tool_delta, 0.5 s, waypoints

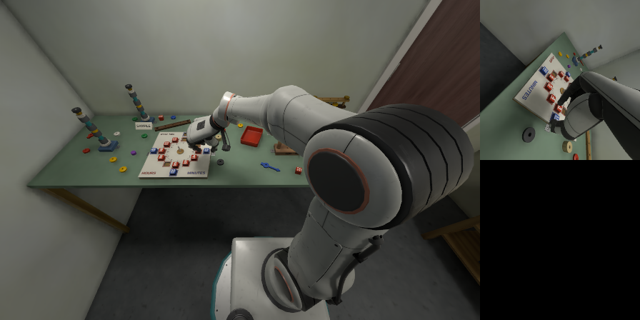R -158 533 510, 0 95 30, -100 -1 4, 25, tips 21 34 176, 22 99 178, 9 61 104, -14 57 94, -30 56 84. Base. Head 0 50. Camera 1410, 0 77 64, 100 0 0

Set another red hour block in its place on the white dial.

R515306487504516513500t500500500i500500500m500500501r500500501l500500500 B500500500 E501500
